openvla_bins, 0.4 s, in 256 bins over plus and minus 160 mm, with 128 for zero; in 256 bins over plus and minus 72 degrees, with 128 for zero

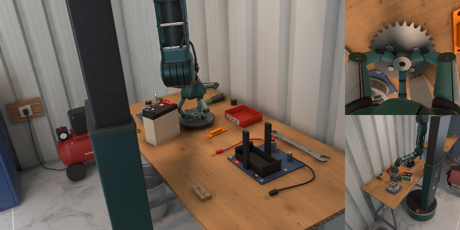R 92 9 1289, 11 90 41, -37 42 -83, 39, tips 0 -29 136, 24 14 136, -24 14 137. Base. Camera 573, -11 -90 -41

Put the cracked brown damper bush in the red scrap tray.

123 98 116 128 128 128 68 128 129 128 128 128 128 127 128 128 128 128 128
